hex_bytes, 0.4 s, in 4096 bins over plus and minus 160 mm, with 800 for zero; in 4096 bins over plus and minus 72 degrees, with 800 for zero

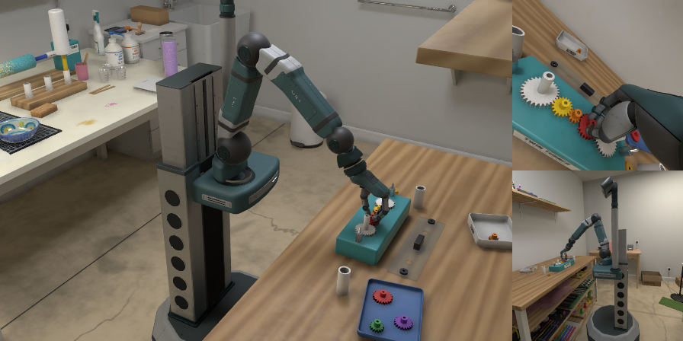R 334 838 1271, 0 100 0, 82 0 -57, 8, tips 15 34 124, 24 56 126, 6 57 125. Base. Camera 925, 0 48 88, 100 0 0

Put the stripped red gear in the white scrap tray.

8027FE731800800800FFF80A8397EB7FA8027FB8017B87FA800800800
